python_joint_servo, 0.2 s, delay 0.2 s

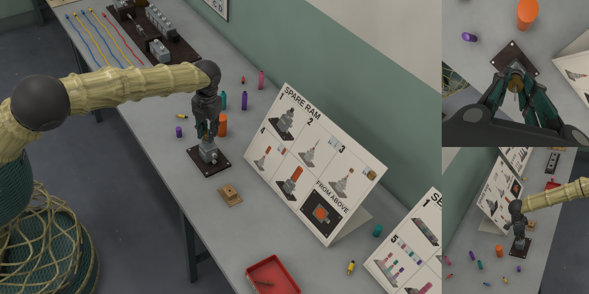R joints 138 12 35 86 146 66 163, 809 -56 131, 0 0 -100, 81 -58 0, 25. Torso joints 406. Base. Camera 702 -1033 1130, 10 67 -74, 99 -15 0
arm.servo_j([2.403, 0.214, 0.616, 1.507, 2.542, 1.145, 2.838])
arm.gripper.move(0.025)
torso.move(0.406)
base.move(0.000, 0.000, 0.000)

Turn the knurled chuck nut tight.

arm.servo_j([2.386, 0.234, 0.651, 1.504, 2.504, 1.163, 2.698])
arm.gripper.move(0.038)
